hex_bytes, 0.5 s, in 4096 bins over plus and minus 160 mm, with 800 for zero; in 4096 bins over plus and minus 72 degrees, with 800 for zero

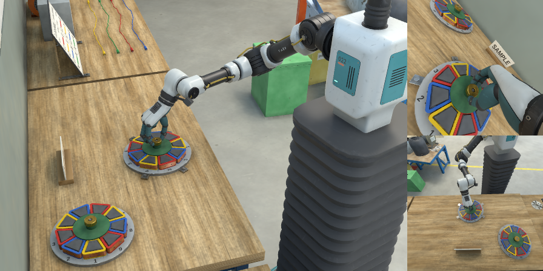R -171 1026 1465, 0 100 0, -83 0 -56, 27, tips 14 25 124, 24 68 125, 6 67 125, -10 41 57, -22 41 52. Base. Camera 1093, 0 57 82, 100 0 0

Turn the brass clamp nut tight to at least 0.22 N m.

8047FB803800804D71DE18008008008008008008008008008018167F97FC80D7F4800800800
